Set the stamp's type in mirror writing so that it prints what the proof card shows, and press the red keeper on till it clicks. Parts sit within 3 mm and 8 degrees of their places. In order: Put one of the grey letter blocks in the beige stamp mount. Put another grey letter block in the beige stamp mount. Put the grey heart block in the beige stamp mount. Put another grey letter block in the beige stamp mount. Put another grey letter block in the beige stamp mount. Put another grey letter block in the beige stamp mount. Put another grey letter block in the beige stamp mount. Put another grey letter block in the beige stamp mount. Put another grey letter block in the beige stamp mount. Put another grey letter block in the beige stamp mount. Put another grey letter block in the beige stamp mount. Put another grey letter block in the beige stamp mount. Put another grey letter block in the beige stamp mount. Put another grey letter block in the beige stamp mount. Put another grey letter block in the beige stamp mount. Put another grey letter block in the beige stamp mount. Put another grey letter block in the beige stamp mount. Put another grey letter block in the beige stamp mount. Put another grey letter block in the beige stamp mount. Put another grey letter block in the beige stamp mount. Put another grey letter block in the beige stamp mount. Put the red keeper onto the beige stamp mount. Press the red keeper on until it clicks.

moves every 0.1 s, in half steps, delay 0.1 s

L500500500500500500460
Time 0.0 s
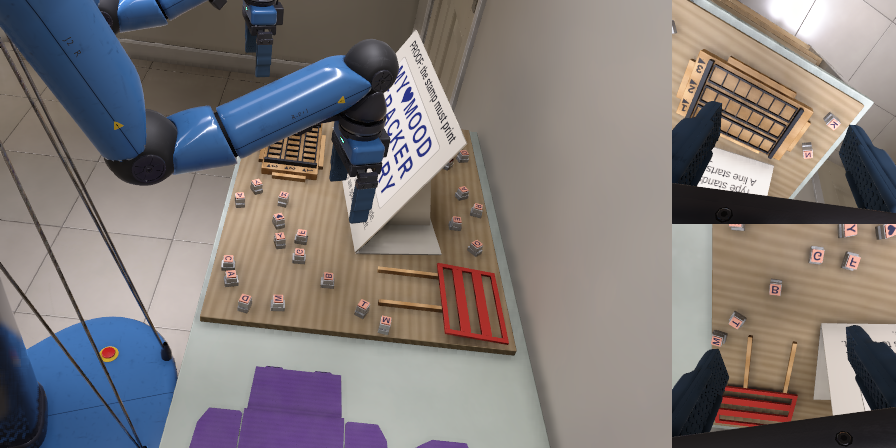C542 R524659439500600500470500595094e453621410 L478659543500600500470500595094e409625510

R494502489500502500500 L497508492500500500460
R487508472500504500500 L493522481500500500460
R476514451500506500500 L487540467500500500460
R467520434500510500500 L482556454500500500460
R460524415500516500500 L479564446500502500467
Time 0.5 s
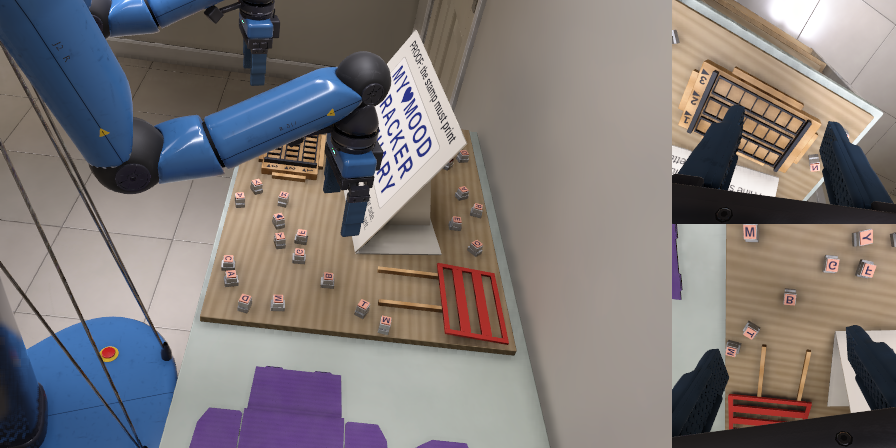C542 R520661432500600500474500596094e449623407 L476666538500600500470500595054e406626508

R455530402500520500500 L479566446
R451532396500522500500 L482558454
R450532395500526500500 L487544465
R450532395498526499500 L494526480
R450534393497526501500 L497510492
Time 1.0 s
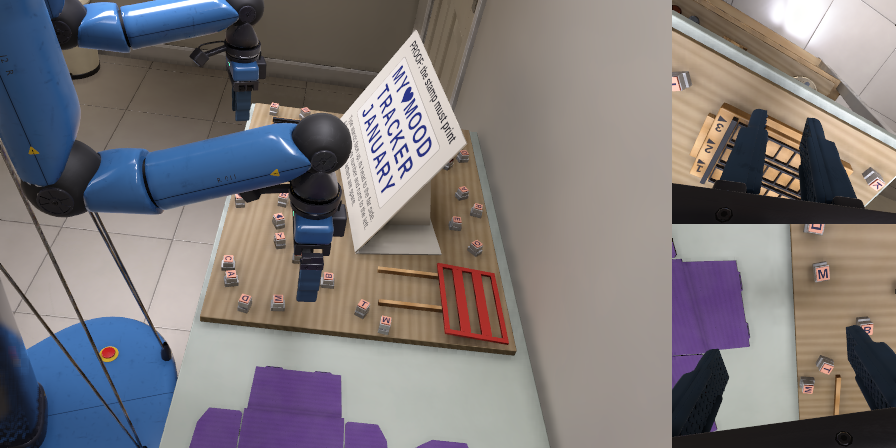C542 R508670404500600501495499600094e431627399 L471681525499600500471500596028e396627503

R451534393497526501500
R450532395498524499500
R453530401498520499500
R459526413497516501500
R469522430497512501500
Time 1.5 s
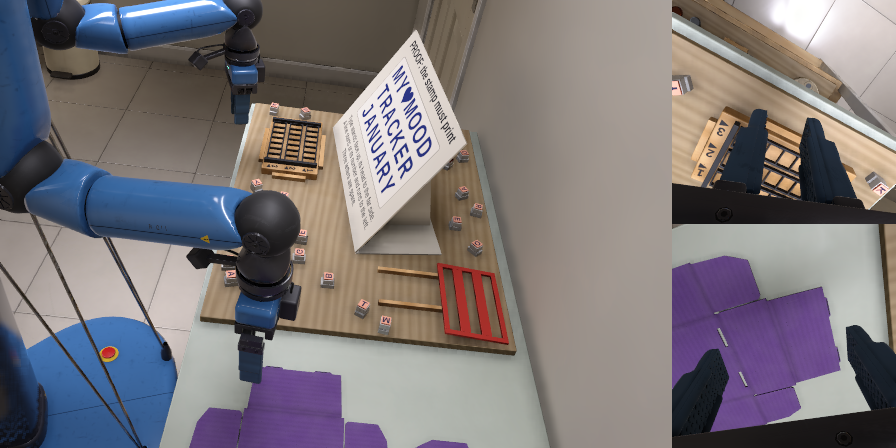C542 R494678375501600501517499599094e419628399 L471682525500600500471500596028e395627502

R478516448497508501500
R488508470
R494504489
R499500497500500500500
hold
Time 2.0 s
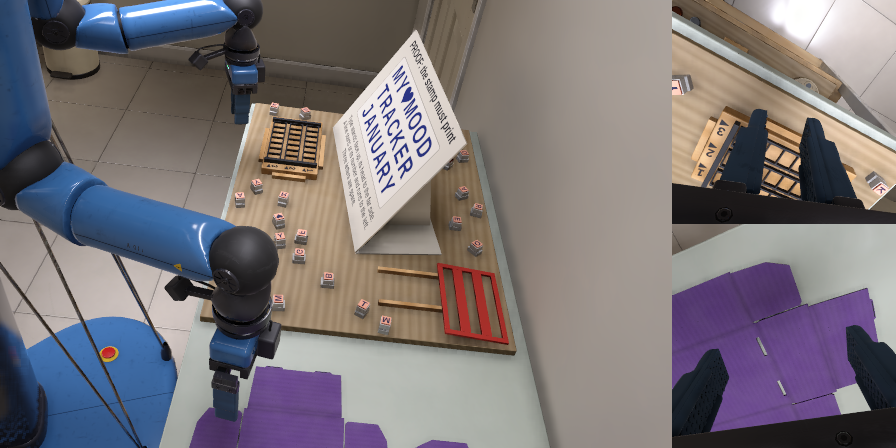C542 R490682366500600500521500598094e418627400 L471682525500600500471500596028e395627502

R500500500
hold
L500500496500502500500
L500500476501508498500
L502502453502518496500
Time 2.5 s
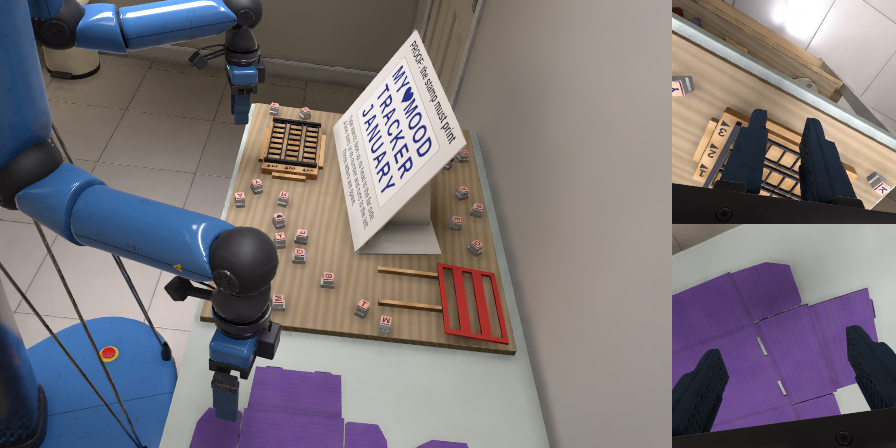C542 R490682366500600500521500598094e418627400 L471682524500600500472500596028e395627502

L502506428501532494500
L504508407500546491500
L507508386500562487500
L507508375496576485500
L507508375494582484500
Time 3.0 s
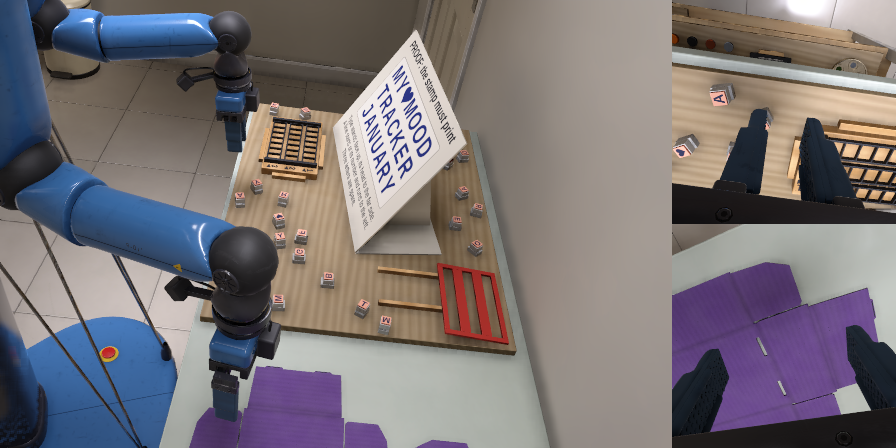C542 R490682366500600500521500598094e418627400 L473683499509600499516499599028e389628501

L506508379492584485500
L505508381489586486500
L507508380486586487500
L507510375485584491500
L507512375484580492500
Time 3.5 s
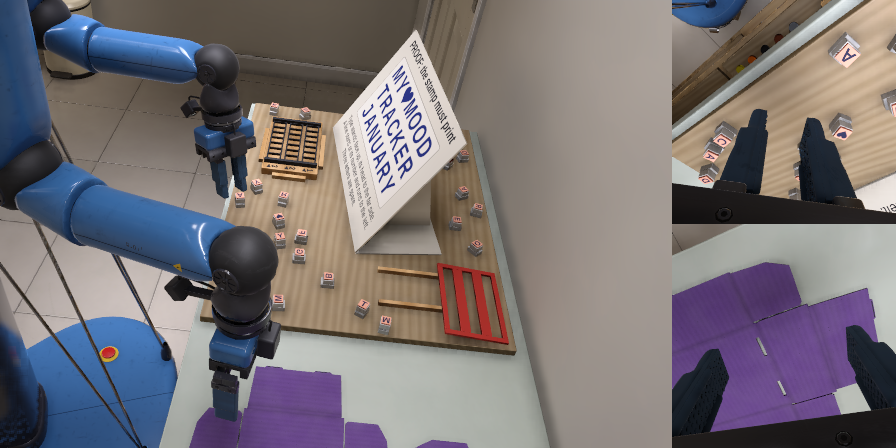C542 R490682366500600500521500598094e418627400 L475686466514597481582500557028e389628501

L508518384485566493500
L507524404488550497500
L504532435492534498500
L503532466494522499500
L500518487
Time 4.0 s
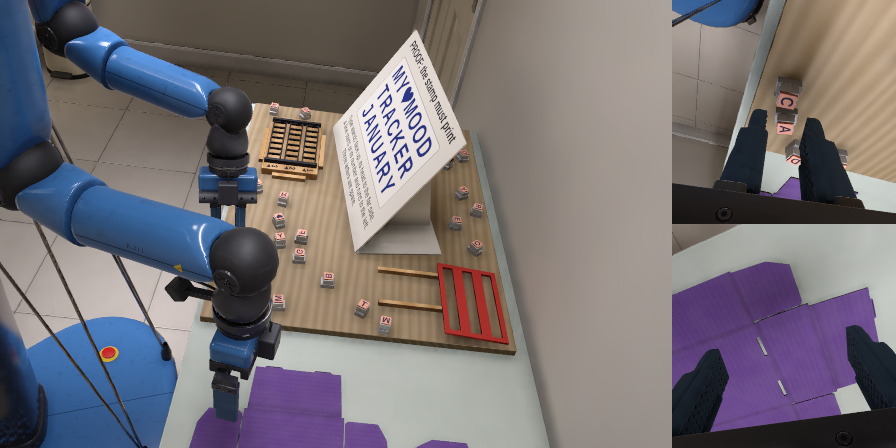C542 R490682366500600500521500598094e418627400 L476693441504594467599500511028e402627495

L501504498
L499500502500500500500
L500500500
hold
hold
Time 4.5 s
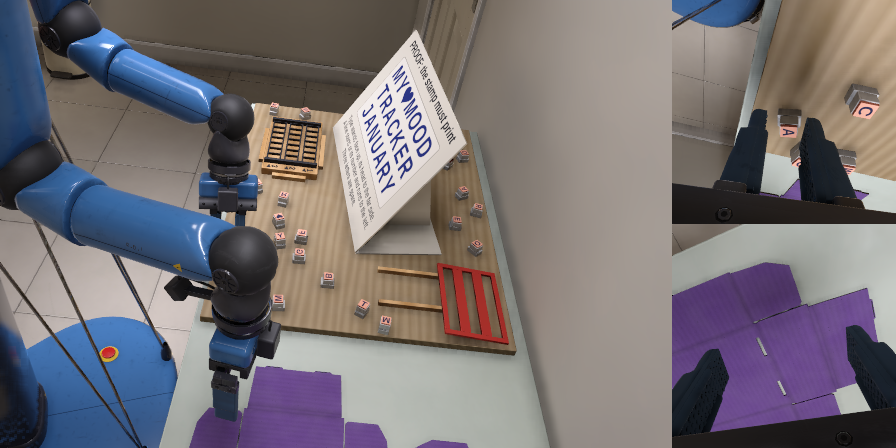C542 R490682366500600500521500598094e418627400 L476695440503594466600500508028e403626494

hold
L519498507509500500500
L539500511520502500500
L556502513532504502500
L566502515542504504500
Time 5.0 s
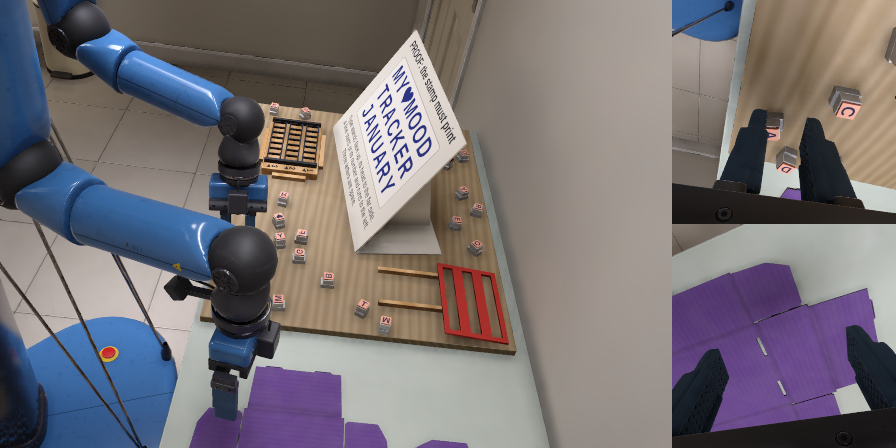C542 R490681366500600500521500598094e418627400 L482695441502597476600500507028e408625492

L559504514538502504500
L543508511526502501500
L521504507513502500500
hold
hold
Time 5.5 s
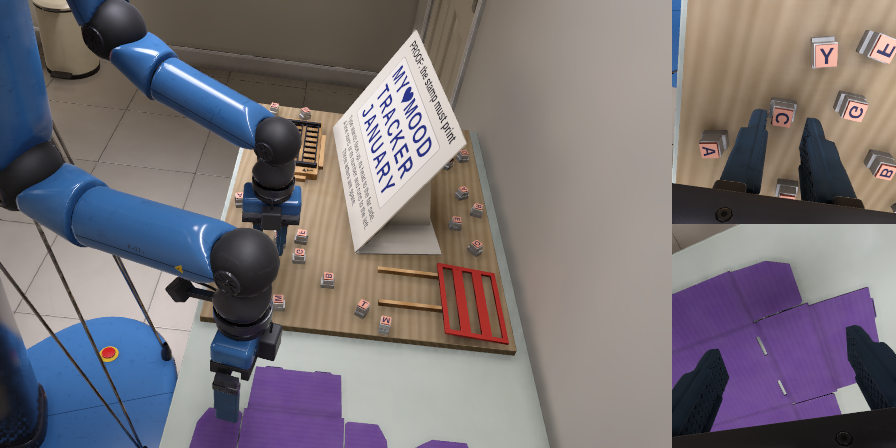C542 R490682366500600500521500598094e418627400 L494696444499600500600501505028e425618481

L498500499
hold
L503504499
L502518501
L500534500
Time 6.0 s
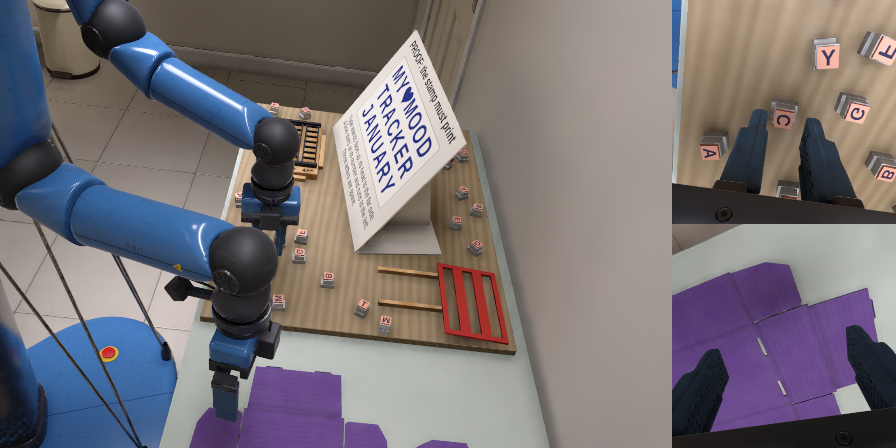C542 R490682366500600500521500598094e418627400 L494697444500600500600500505028e425618481

L497532501
L497520501498500499472
L500510500
hold
hold
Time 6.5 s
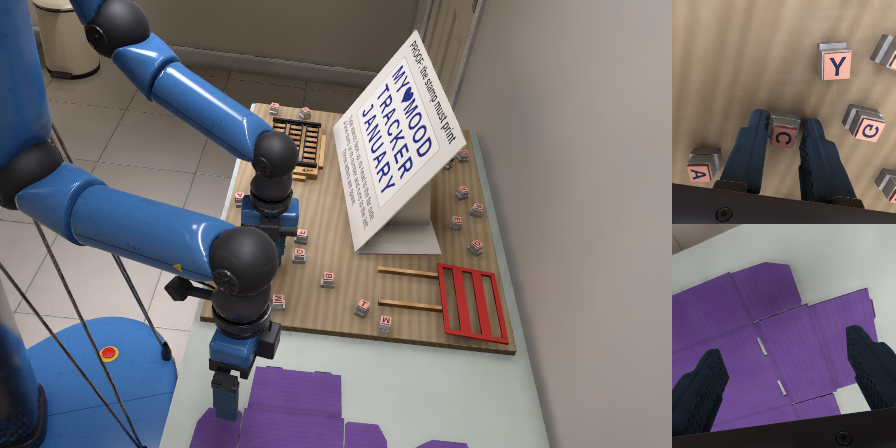C542 R490682366500600500521500598094e418627400 L493703444500600500600500505028e427617480

hold
hold
L499496502
L499480502
L499460502500496500500
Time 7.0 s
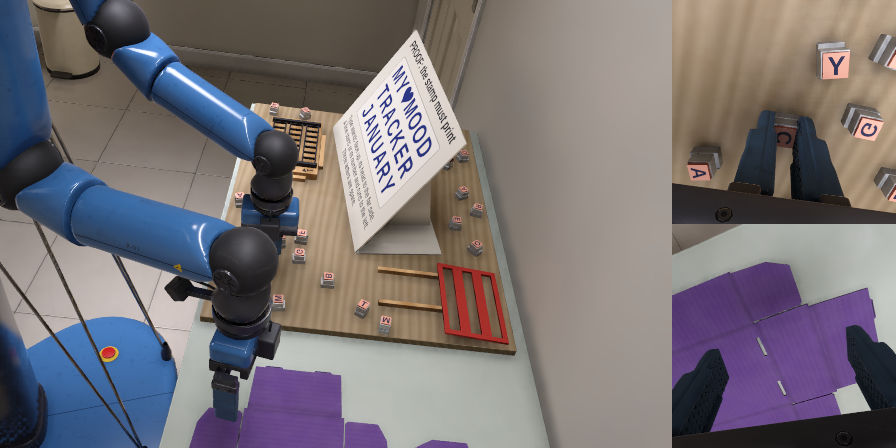C542 R490682366500600500521500598094e418627400 L493702444500600500600500505017e427617480

L500448518502482501500
L503444541502466501500
L505458569500444500500
L509478590500426500500
L509492595500420500500
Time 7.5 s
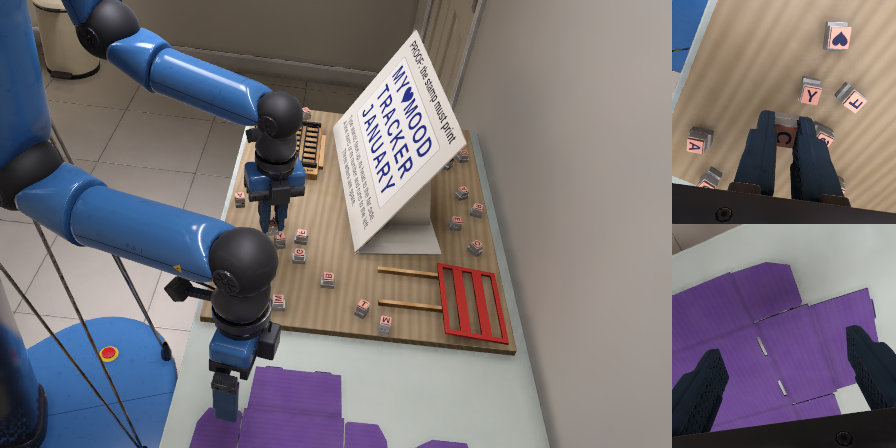C542 R490682366500600500521500598094e418627400 L494690456500600500593500538017e422621486

L507498589502418501500
L507500580502416501500
L507500576500418500500
L506498573500418500500
L506498573502418501500
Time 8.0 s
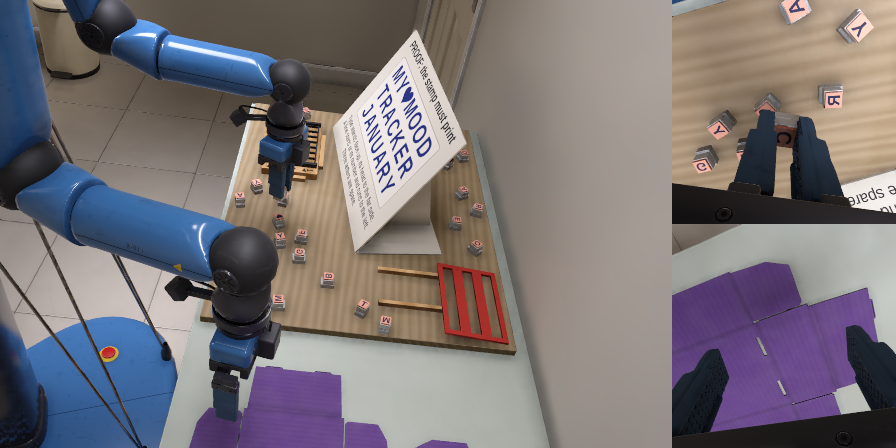C542 R490682366500600500521500598094e418627400 L496689479500600499538500593017e418623494

L504500572502418501500
L505500571500418500500
L506500571500418500500
L507500574500418500500
L507500574503418499500
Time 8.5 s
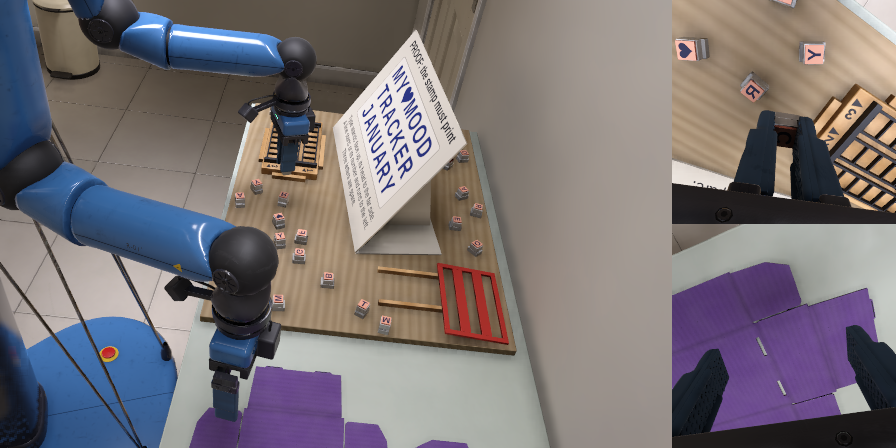C542 R490682366500600500521500598094e418627400 L498689499500600499460500592017e418623500

L507500576503418499500
L506500582500418500500
L508500587500420500500
L507500589500426500500
L506504587502434501500
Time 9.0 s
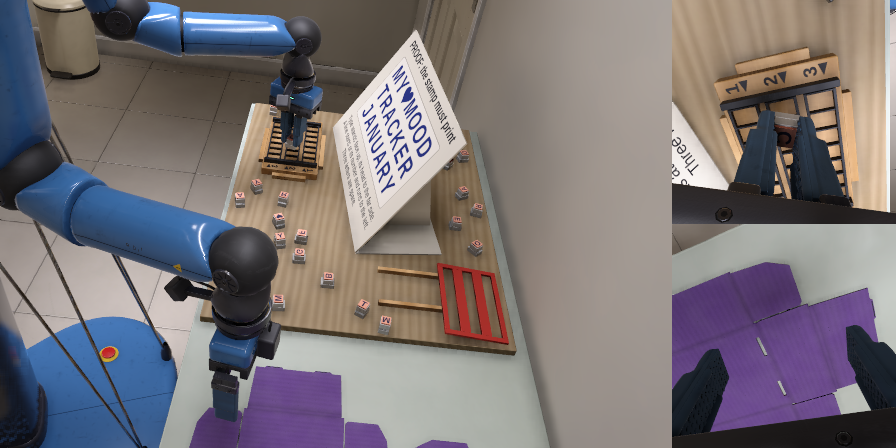C542 R490682366500600500521500598094e418627400 L500689522500600500407500537017e421622506

L507508570502452501500
L505510546500470500500
L502506523501486498500
L499502506
hold
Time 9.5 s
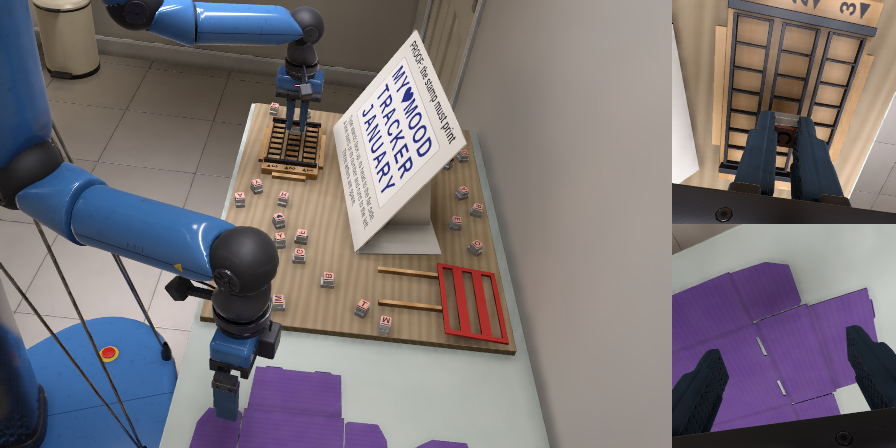C542 R490682366500600500521500598094e418627400 L501692536500600500400500504017e426619512

hold
hold
hold
L499512502
L499522502
L502524501
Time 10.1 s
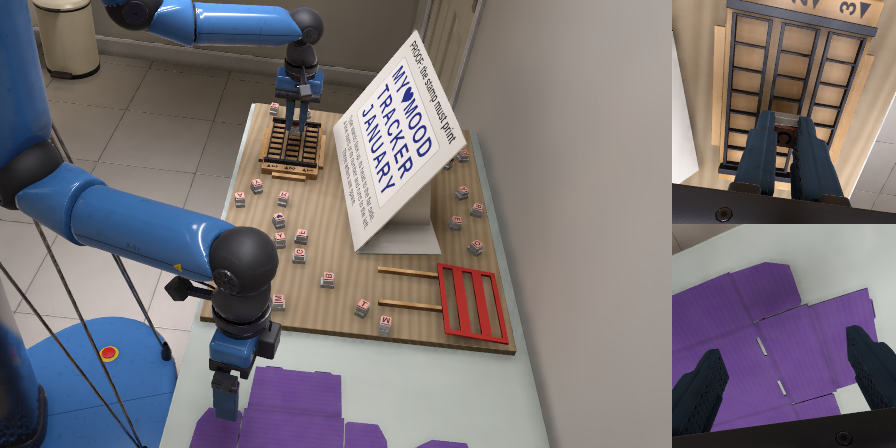C542 R490682366500600500521500598094e418627400 L501693536500600500400500505017e426619512

L502520501
L500518500
L500514500
L498510499
hold
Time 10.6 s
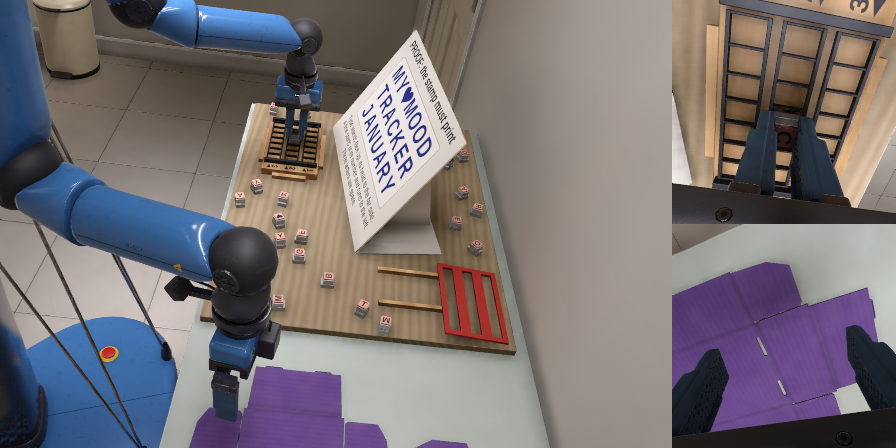C542 R490682366500600500521500598094e418627400 L501697536500600500400500505017e427619513

hold
L498498499
L498486499
L500484500
hold
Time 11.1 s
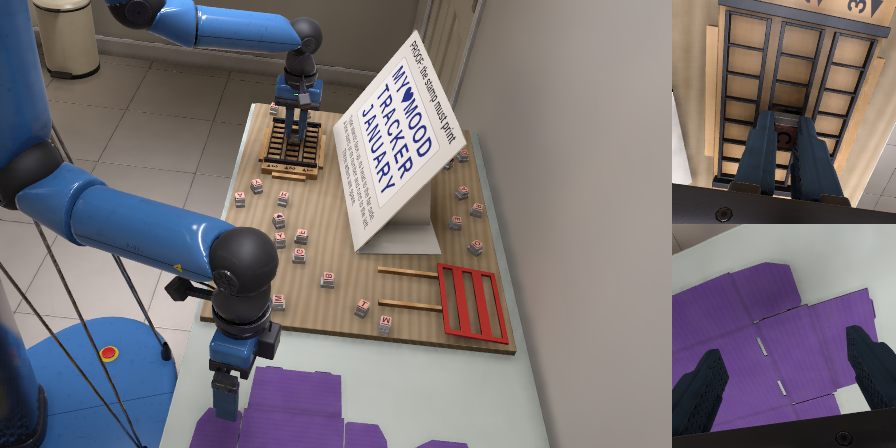C542 R490682366500600500521500598094e418628400 L501696536500600500400500505017e427619512

hold
hold
L499506497497500501500
L499512497
L498514499
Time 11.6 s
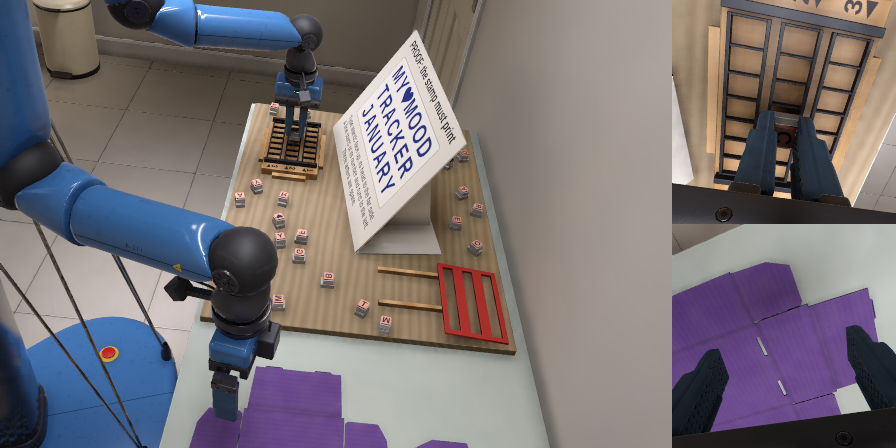C542 R490682366500600500521500598094e418627400 L501696536500600499400500505017e427619513

L498512499
L500508500
L500502500
hold
hold
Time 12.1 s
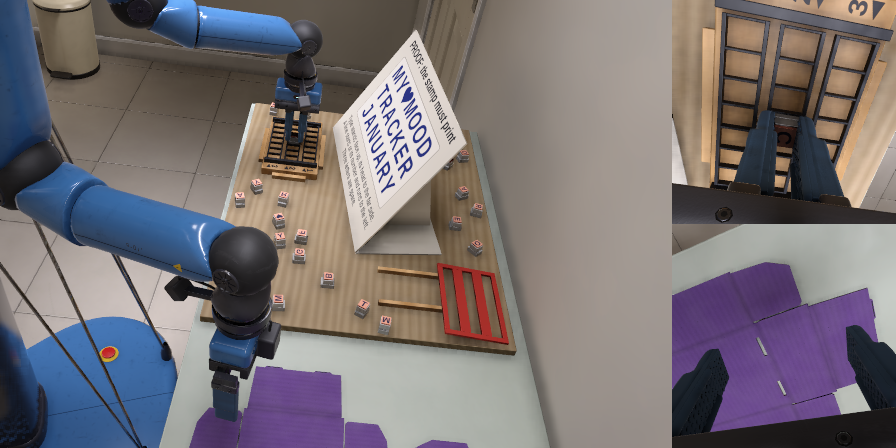C542 R490682366500600500521500598094e418627400 L501698536500600499400500505017e428619513

L500500500500500500511
hold
hold
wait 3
L498496499
L498480499500502500500
